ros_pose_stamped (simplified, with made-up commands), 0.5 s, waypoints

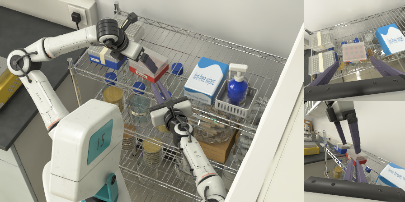R 362 381 53, 1 98 -18, 100 0 5, 9. L 327 478 93, 38 27 -88, 59 -81 0, 128. Camera 29 -703 1310, 18 62 -76, 95 -32 -4
right_pose: {position: {x: 0.3621, y: 0.3815, z: 0.0528}, orientation: {x: -0.532, y: -0.554, z: -0.468, w: 0.437}}
right_gripper: {position: 0.0095}
left_pose: {position: {x: 0.3273, y: 0.4778, z: 0.0928}, orientation: {x: -0.923, y: -0.301, z: -0.230, w: 0.074}}
left_gripper: {position: 0.1280}

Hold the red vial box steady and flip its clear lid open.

right_pose: {position: {x: 0.3731, y: 0.3997, z: 0.0332}, orientation: {x: -0.548, y: -0.511, z: -0.484, w: 0.452}}
right_gripper: {position: 0.0097}
left_pose: {position: {x: 0.3274, y: 0.4778, z: 0.0927}, orientation: {x: -0.923, y: -0.301, z: -0.230, w: 0.074}}
